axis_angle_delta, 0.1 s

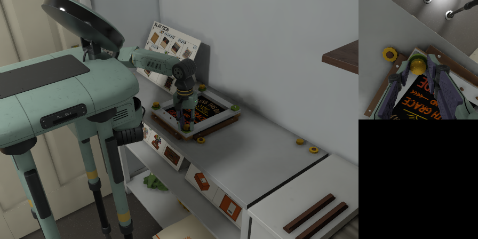R 477 -30 64, 0 0 -100, -54 84 0, 31. Base. Camera -187 -972 848, 46 70 -55, 81 -58 -5

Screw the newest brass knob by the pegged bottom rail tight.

position: 0.0 0.0 0.0; rotation: 0.00 0.00 1.00 28.0
